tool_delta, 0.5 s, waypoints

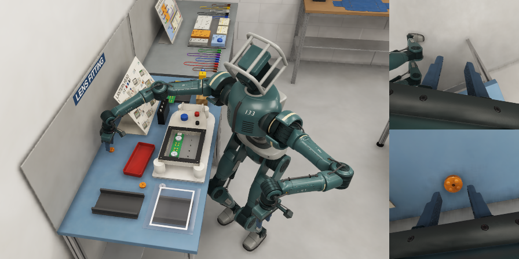R -492 1325 1310, -16 99 3, -17 1 -99, 45. L 246 1191 742, -2 100 0, -78 -1 -63, 38. Base. Camera 1364, -1 68 73, 100 2 0

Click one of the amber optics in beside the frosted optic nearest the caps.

R504502525 L500500500 B500500500
